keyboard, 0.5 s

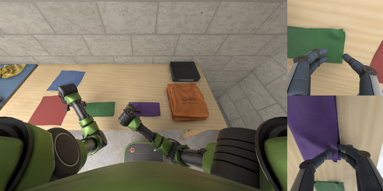R -94 746 285, 0 99 15, -3 15 -99, 13, tips 0 -15 146, 12 15 146, -12 15 146. L -500 694 325, 7 100 0, -100 7 -4, 39, tips 0 28 146, 12 -28 147, -12 -27 147. Base. Head 0 58. Camera 771, 0 85 53, 100 0 0

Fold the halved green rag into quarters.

R> a2 f1 s10 k8 z14 thumb 0 -6 0 index 0 5 0 middle 0 5 0 L> x1
